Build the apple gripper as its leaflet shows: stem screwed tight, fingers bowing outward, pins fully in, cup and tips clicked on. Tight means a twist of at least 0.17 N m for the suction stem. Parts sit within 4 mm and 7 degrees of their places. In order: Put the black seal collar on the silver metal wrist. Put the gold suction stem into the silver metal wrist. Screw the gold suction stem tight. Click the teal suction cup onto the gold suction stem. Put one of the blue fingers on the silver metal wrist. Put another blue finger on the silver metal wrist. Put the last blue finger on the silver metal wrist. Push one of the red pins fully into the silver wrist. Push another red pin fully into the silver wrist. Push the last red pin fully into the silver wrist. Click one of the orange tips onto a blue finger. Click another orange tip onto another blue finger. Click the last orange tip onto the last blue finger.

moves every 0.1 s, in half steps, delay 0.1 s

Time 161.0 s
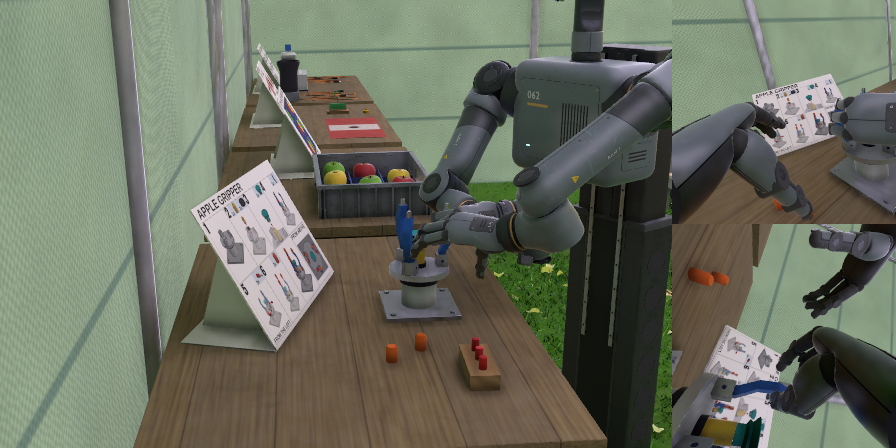C518 R545618615412526539455473415016t516524623i526569625m506544574r487540566e560620696 L550617578472579554587545480096t517513622i529394623m506404624r483399622e644535568

Lm500529461r503544450
Lm500509478
Lm500503491r500502485
Lm500501494r500501494
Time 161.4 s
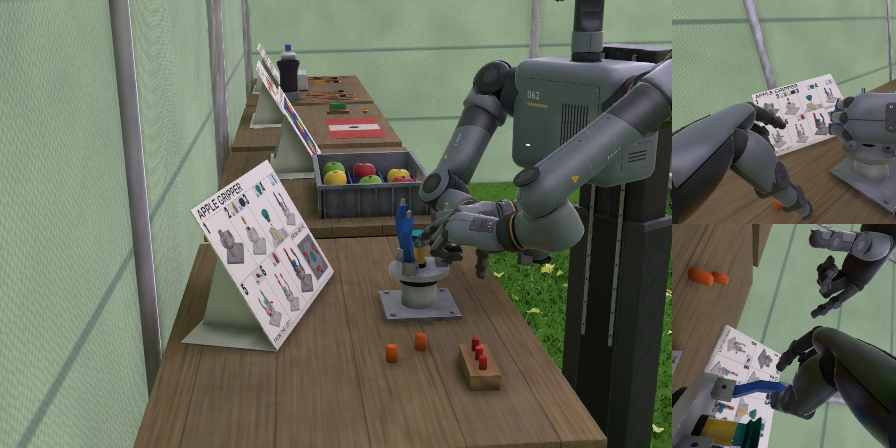C518 R545618615412526539455473415016t516524623i526569625m506544574r487540566e560620696 L550617578472579554587545480071t517513622i529395624m506456580r487461573e644535568

L500500500t500497501i499508502m500500496r500499495
R500496500500498500500 L504506494498498500500t500492502i499513502
R500486502 L507512485494492500500t500489502i499515501
R498464506500492498500e478490506 L510518479486482501500t500489501i499511500
